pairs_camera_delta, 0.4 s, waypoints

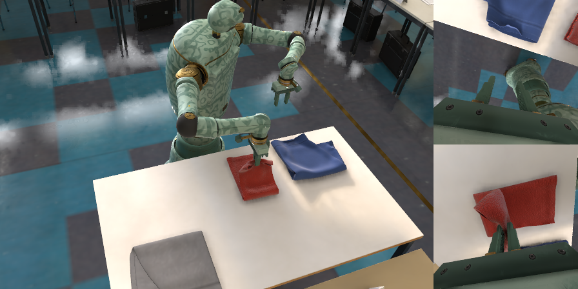R 170 73 1667, -1 75 67, -29 -64 71, 8. L 315 -208 1914, -4 71 70, -92 25 -31, 45. Base. Camera 2150, 4 -71 -70

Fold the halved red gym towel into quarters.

R: position x=+1 y=+1 z=+0 rotation rx=+0.0 ry=+0.0 rz=+0.0 grip=-3 | L: position x=+1 y=+1 z=+0 rotation rx=+0.1 ry=+0.0 rz=+0.0 | base forward=-27 left=+30 turn_left=+0.0
